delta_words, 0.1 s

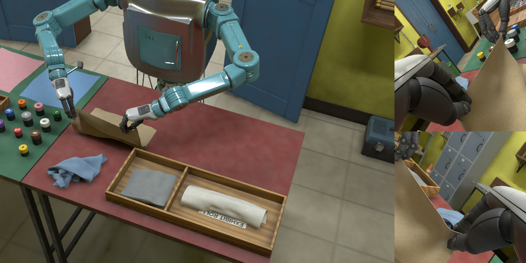R -393 1143 1212, 27 91 -30, 15 -35 -92, 0, tips 13 39 126, 19 49 125, 5 49 126. L -179 1129 1135, -36 93 6, 89 32 33, 0, tips 14 -46 122, 20 -53 125, 4 -55 125. Base. Camera 2025, 4 70 71, 100 -6 0

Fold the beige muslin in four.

R left 4 up 7 near 12 tipaway 3 cw 1 tipright 1 open 1t503521492i500489496m500493497 L left 4 up 7 near 11 tipaway 2 tipright 2t502492497i499508497m500503499 B500500500
